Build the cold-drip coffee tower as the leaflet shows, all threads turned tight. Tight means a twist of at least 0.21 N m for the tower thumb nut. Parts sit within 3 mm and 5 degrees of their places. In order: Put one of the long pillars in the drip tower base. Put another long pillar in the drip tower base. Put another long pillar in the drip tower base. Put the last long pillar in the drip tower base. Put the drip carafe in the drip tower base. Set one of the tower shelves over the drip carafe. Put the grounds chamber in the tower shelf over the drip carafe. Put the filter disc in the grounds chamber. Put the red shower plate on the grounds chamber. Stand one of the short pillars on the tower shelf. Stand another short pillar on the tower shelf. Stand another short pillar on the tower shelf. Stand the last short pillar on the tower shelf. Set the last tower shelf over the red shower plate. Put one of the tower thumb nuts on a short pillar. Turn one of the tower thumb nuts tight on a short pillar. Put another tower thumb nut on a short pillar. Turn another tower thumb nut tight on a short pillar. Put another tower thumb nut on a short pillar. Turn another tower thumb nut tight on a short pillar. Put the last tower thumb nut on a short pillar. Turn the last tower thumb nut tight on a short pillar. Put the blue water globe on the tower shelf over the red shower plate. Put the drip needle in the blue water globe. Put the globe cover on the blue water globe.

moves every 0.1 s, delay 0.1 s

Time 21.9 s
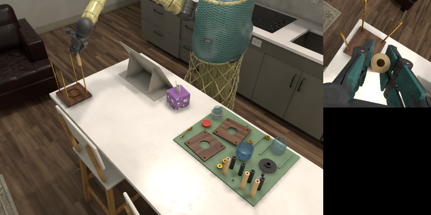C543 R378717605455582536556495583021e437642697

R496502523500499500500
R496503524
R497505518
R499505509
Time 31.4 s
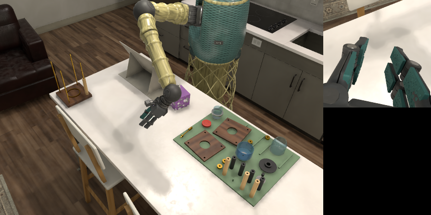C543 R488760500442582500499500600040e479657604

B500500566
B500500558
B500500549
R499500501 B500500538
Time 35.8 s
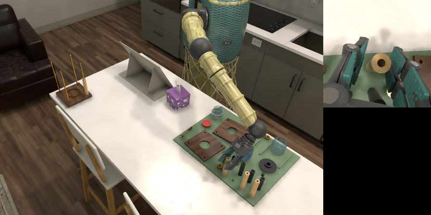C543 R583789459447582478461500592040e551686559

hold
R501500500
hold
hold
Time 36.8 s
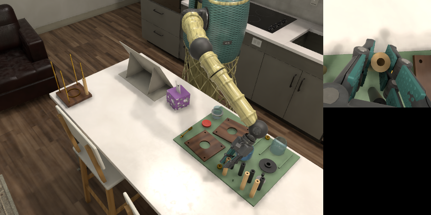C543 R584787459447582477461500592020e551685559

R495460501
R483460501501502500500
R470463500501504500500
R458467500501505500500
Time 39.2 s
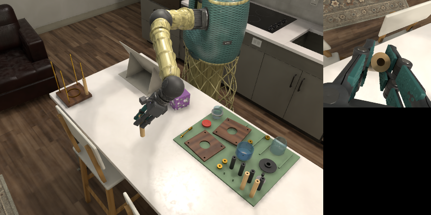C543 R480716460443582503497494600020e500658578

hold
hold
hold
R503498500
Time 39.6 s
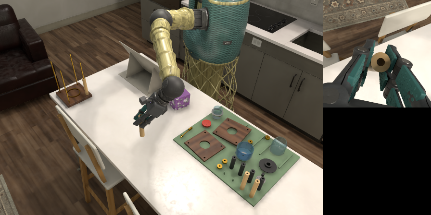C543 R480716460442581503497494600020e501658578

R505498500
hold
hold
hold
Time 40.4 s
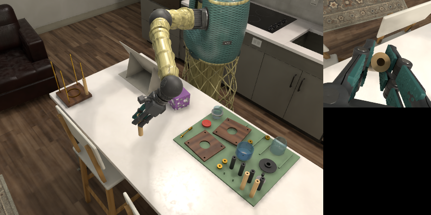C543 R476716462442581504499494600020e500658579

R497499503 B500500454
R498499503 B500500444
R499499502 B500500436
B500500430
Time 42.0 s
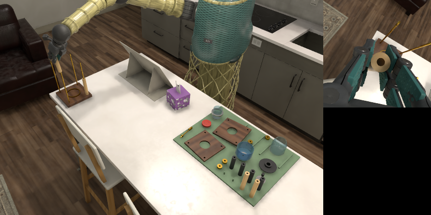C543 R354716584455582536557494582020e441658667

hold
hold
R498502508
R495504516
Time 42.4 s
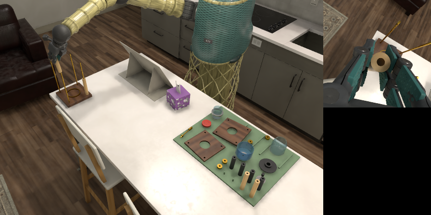C543 R354716584455581537557494582020e441658666

R493506523
R492507524499500500500
R494508518
R498507509
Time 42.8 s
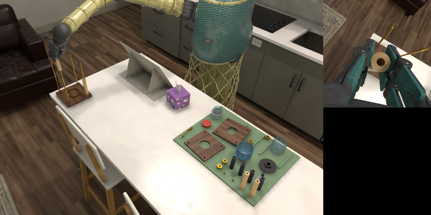C543 R351719593455582536557495582020e437657675

R501504503
R501500501
R501499502
hold
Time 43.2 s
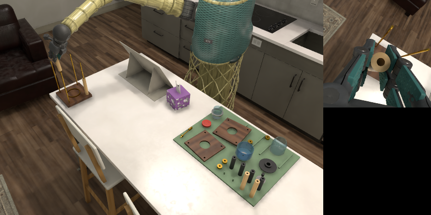C543 R350721594455582536557495582020e436657677

R500499500
hold
R501499500
R501499501500500501500
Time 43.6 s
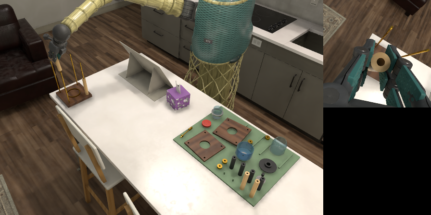C543 R350721595455582536557495582020e436657678

R501499500
hold
hold
hold
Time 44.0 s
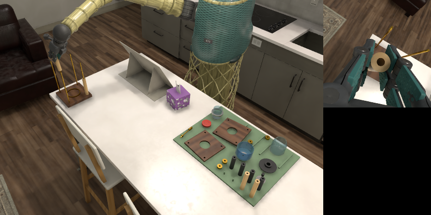C543 R350721595454581536557496582020e436657678

hold
R500499502
R500499503
hold
hold
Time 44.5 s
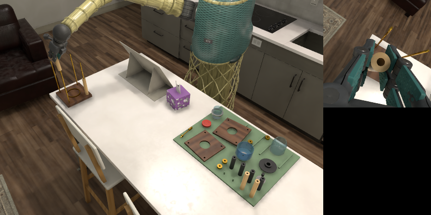C543 R350721595454581536557496582020e436657678

hold
R502502498
R502504498
R501506498
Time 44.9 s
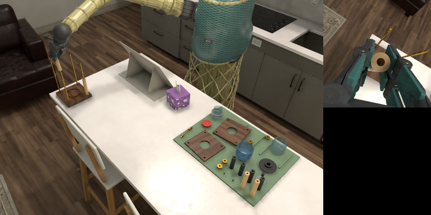C543 R350721595454581536557496582020e436657678

R500508498
R500511498
R500515497
R501518501498499501500
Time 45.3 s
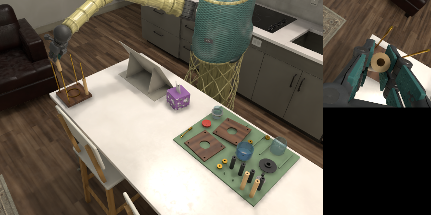C543 R350722595454581536557496582020e436657677

R501519504496499502500
R500515505496500501500
hold
R498508501
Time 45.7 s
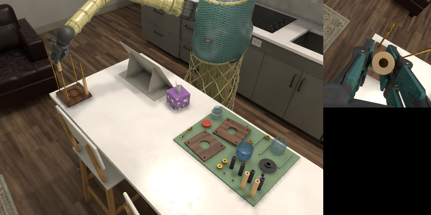C543 R351725595451581532556501583020e434657682

hold
R498506501501500499500
R497501499502500496500
R497497497503500494500
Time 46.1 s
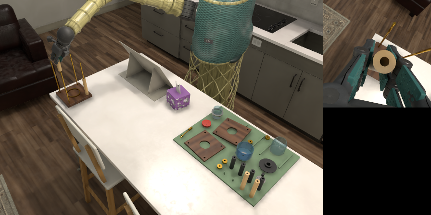C543 R351725596452581532556501583020e434657682

R499496497503500496500
hold
hold
hold
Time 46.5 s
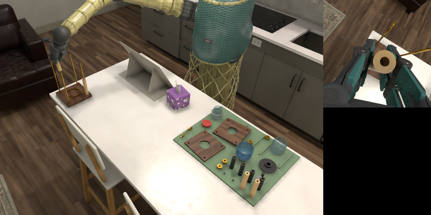C543 R350725595457583535556494583019e435659678

R500499500
hold
R501499498
hold
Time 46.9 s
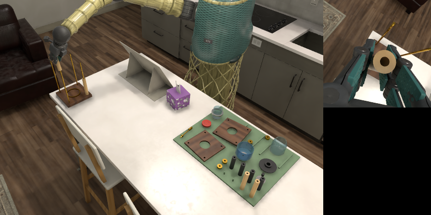C543 R350725595457583535556494583019e435658678

R502499500
hold
R501500500
hold
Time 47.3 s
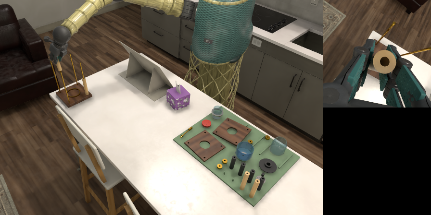C543 R350725595457583535556494583019e435659678

R501499499
hold
hold
hold
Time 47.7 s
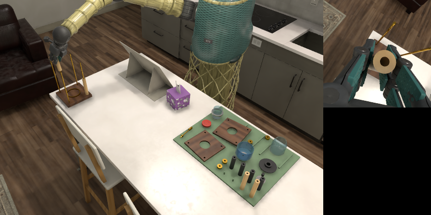C543 R350725594457583535556494583019e435659678

hold
R501499499
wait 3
R501501500
R502503500
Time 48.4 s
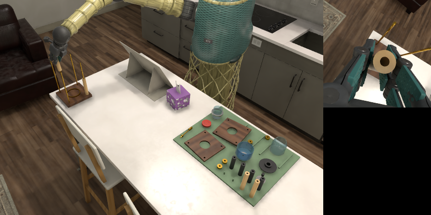C543 R350725594457583535556494583019e435659677

R501504500
R500504500
R500505499
R500505499
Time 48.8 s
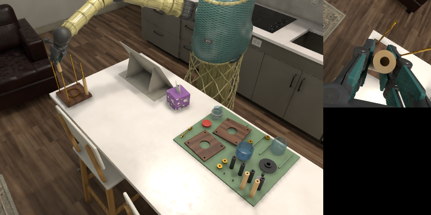C543 R350726594457583535556494583019e435659677

R501505499
R501505499
R501506498
R501506498
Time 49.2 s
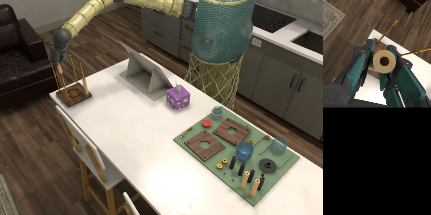C543 R350729594457583536556494583019e435661677

R500505498
R501504500498500501500
R502504501497500502500
R503503502496500502500
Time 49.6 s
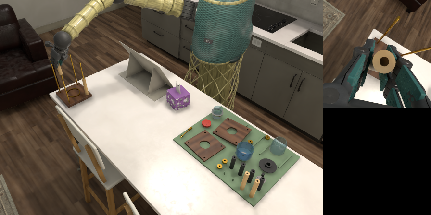C543 R350732594457583535556494583019e434661677

R503503502496500502500
R502502501
hold
R501499501
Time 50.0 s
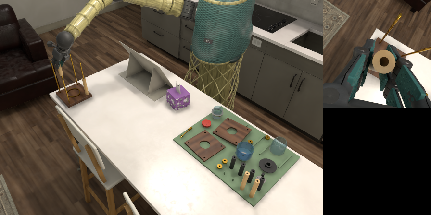C543 R351733595454583532556499583019e433660681

R501499501
hold
hold
R501510500
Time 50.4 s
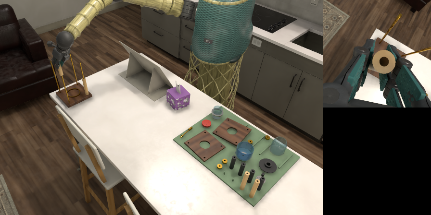C543 R351733595454583532556499583019e433660681

R501521500
R500533500
R500541500
R501544500
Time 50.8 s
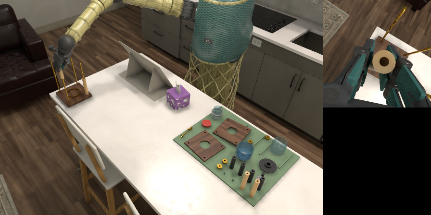C543 R351742595455583532556499583019e432664680

R501544500
R501544500
R500545500
R500545500
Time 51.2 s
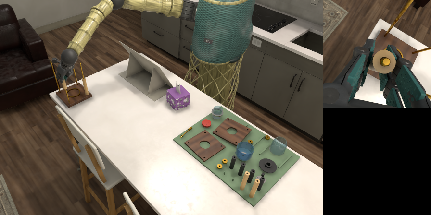C543 R351762595455583532556499583019e430672677

R500543500
R500538500
R501532500
R501524500
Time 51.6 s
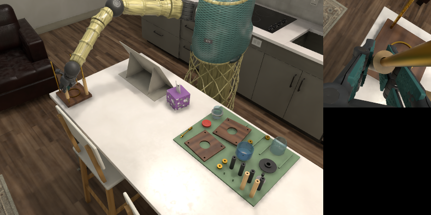C543 R351781595455583532556499583020e429682674

R501515500
R501506500
hold
hold
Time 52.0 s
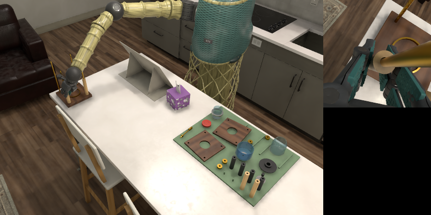C543 R351789595455583532556499583020e429686672

R500501500
R501503499
R501499500
hold
hold
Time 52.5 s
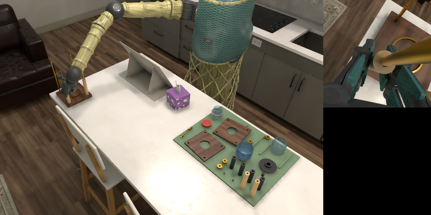C543 R351789595455583532556499583019e429686672

hold
hold
hold
R500499500500500501520
hold
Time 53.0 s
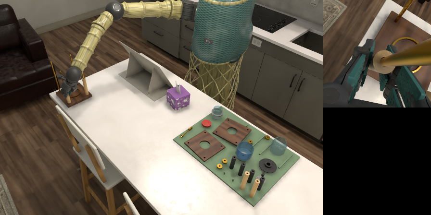C543 R351789595455583532556499583019e429686672

hold
hold
R501497500
R502487499
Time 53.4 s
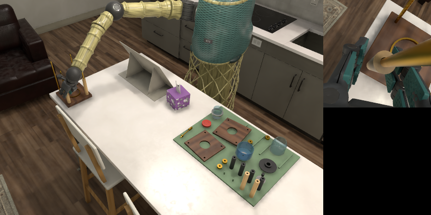C543 R351789595454583532556500583040e429686672

R502473499
R503460499
R504453499
R503450499500501499500
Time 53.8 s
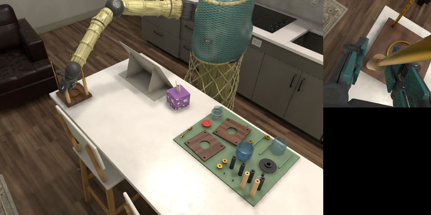C543 R351778595454583531556500583040e429680674

R503450499
R503451499
R503451498500500500500
R503452495500498501500
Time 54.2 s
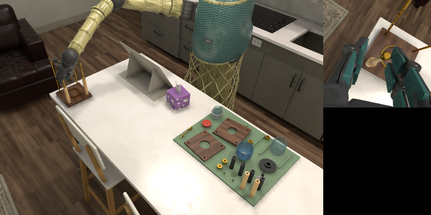C543 R352756594455583532557499582040e431670678

R503455493500495501500
R502466491501493501500
R501479492501493501500
R501491494
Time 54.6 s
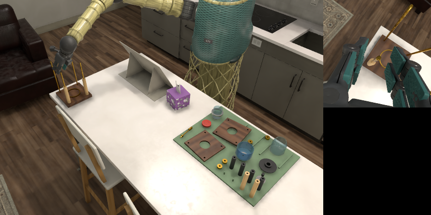C543 R353738592452583528551500586040e433661681

R501497498500499501500
hold
hold
B500500502
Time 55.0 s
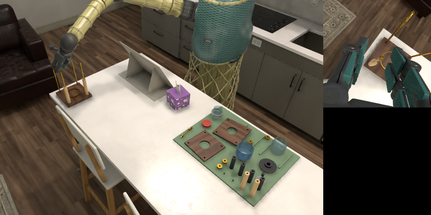C543 R353735590450582527548500588040e433660681

B500500508
B500500516
B500500525
R502499497 B500500534
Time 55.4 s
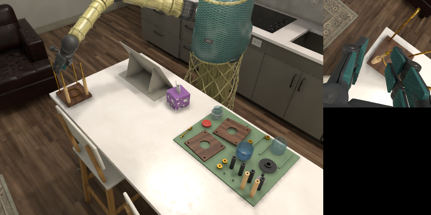C543 R356735584449582525545500589040e434660677

B500500542
R502499498 B500500549
R502499499 B500500555
R502499499500499500500 B500500561
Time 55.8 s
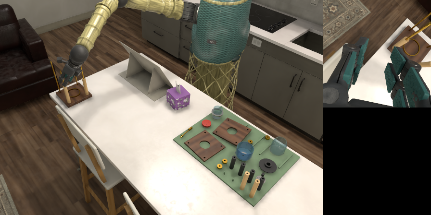C543 R374735554447582519534500594040e440660655

B500500567
B500500572
R503499499 B500500575
B500500577
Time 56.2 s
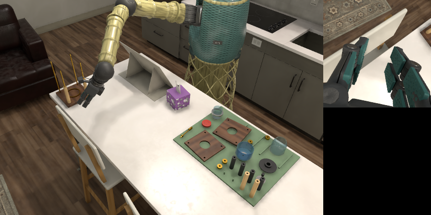C543 R411735510444583507513500599040e455660623

B500500579
B500500581
B500500581
B500500579
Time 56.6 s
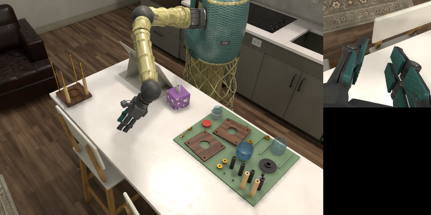C543 R466735470444582494489500599040e481660590

B500500577
B500500574
B500500570
B500500566
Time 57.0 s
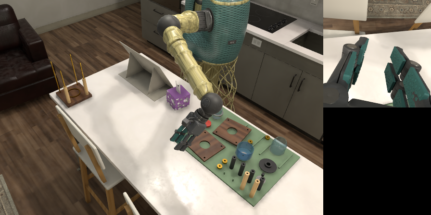C543 R528735444447582481466500594040e514660564

B500500561
R499499502 B500500554
B500500547
B500500539
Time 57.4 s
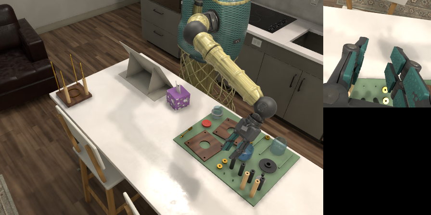C543 R580735435451582471449500586040e543660550

R499499501 B500500531
R498499500 B500500524
B500500515
R498499501500501500500 B500500506
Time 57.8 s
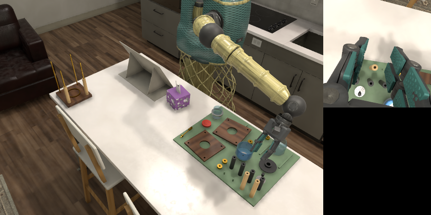C543 R608735434455582466440500580040e560660545

hold
hold
hold
hold
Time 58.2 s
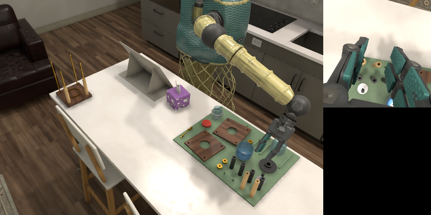C543 R610735434455582466440500580040e562660544

hold
hold
R502509501500499500500
R504520500
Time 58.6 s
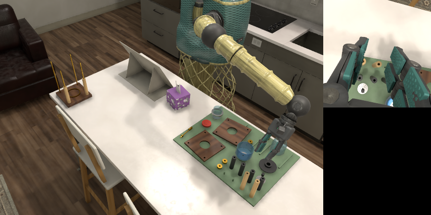C543 R610736434455582466440500580040e561660544

R506534499500498500500
R508543499500496500500
R509548500499496501500
R509548500499496500500
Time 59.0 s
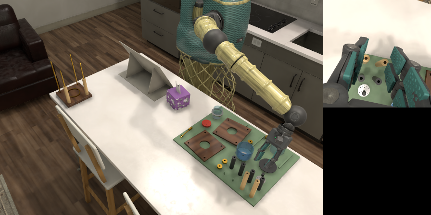C543 R613752433456582464437500578040e563666542

R509543501500496500500
R507535501500497500500
R505524501499498500500
R503515501
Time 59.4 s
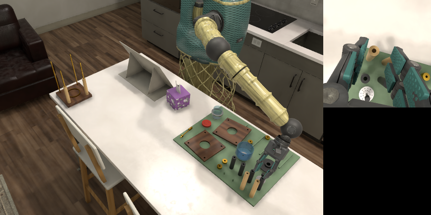C543 R616770433457582462433500574040e568675539

R502507501500499500500
hold
hold
hold
hold
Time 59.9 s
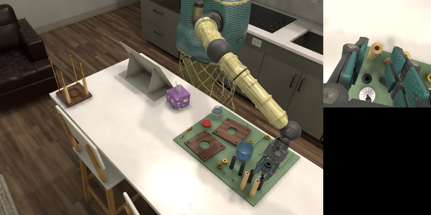C543 R617773433457582461432500574040e569677539

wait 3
R497503496
R492509492
R489517488
R488522487
